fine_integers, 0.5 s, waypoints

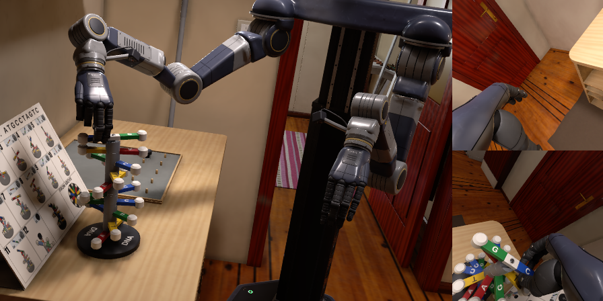R 623 -385 1030, 5 -1 -100, 65 76 3, 10, tips 15 34 124, 25 59 125, 6 60 125, -10 43 56, -22 41 51. L 472 125 951, 0 0 -100, -100 0 0, 96, tips 15 12 123, 21 -106 124, 4 -106 125, -13 -107 122, -28 -104 102. Base. Camera 1460 254 1417, -87 -35 -35, -41 90 12
62332,-38484,102960,10679,28976,113,1029,1543,3424,12418,2457,5917,12525,585,5989,12455,-1048,4308,5568,-2195,4135,5104,47246,12532,95074,22210,-22211,-37,9600,1502,1198,12309,2112,-10566,12424,401,-10620,12530,-1256,-10690,12154,-2816,-10436,10223,0,0,0

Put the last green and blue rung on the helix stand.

62888,-37762,102876,6660,30119,305,0,1895,5960,11400,2139,4432,11928,542,4891,11956,-1025,4259,5570,-2132,4082,5155,47212,12534,95090,22210,-22211,-15,9600,1501,1198,12309,2112,-10566,12424,401,-10620,12530,-1257,-10690,12154,-2817,-10436,10223,1,2,2
